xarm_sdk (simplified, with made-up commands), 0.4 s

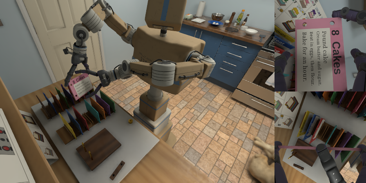R 506 -161 315, 27 -5 -96, -88 -40 -23, 126, tips 0 -85 140, 0 84 140. L 500 -138 283, 83 -51 -22, -3 -44 90, 126, tips 0 72 146, 0 -71 147. Base. Camera 743 479 786, -55 -50 -67, -70 72 4
right.set_servo_cartesian([506.4, -160.5, 314.7, -166.4, -8.7, -67.5])
right.set_gripper_position(850)
right.move_thumb(0.0, -84.7, 139.9)
right.move_index(0.0, 83.8, 140.4)
left.set_servo_cartesian([499.6, -138.0, 283.3, 103.8, -22.6, 53.0])
left.set_gripper_position(850)
left.move_thumb(0.0, 71.6, 146.0)
left.move_index(0.0, -71.1, 146.8)
base.move(0.0, 0.0, 0.0)

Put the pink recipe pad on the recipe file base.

right.set_servo_cartesian([506.3, -160.6, 314.9, -166.4, -8.7, -67.5])
right.move_thumb(0.0, -78.1, 143.3)
right.move_index(0.0, 73.2, 145.3)
left.set_servo_cartesian([501.1, -138.8, 281.8, 103.1, -21.7, 52.8])
left.set_gripper_position(716)
left.move_thumb(0.0, 62.1, 146.3)
left.move_index(0.0, -63.7, 147.1)
base.move(0.0, 0.1, 0.0)
